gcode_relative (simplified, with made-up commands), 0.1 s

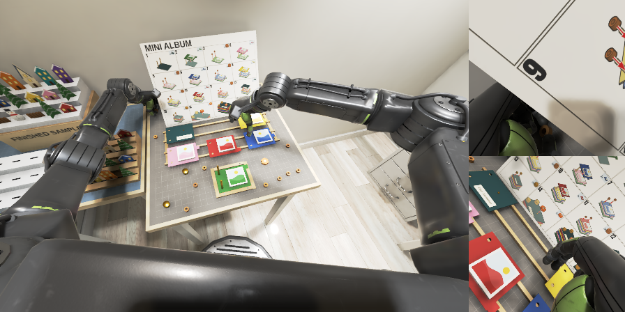R 520 20 95, -1 -1 -100, 75 66 -1, 74, tips 15 2 125, 24 91 126, 7 91 125, -10 41 66, -21 39 59. L 666 413 -4, 0 1 -100, -100 -4 0, 4, tips 17 -32 106, 18 -59 107, 6 -43 74, -10 -40 66, -21 -39 60. Base. Head 5 57. Camera 94 7 547, 55 5 -84, 9 -100 0

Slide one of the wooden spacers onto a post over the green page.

T1 G91 G1 X0.0 Y0.0 Z0.0 A0.0 B0.0 C0.0 S74.1
T2 G91 G1 X0.0 Y0.0 Z0.0 A0.0 B0.0 C0.0 S0.0
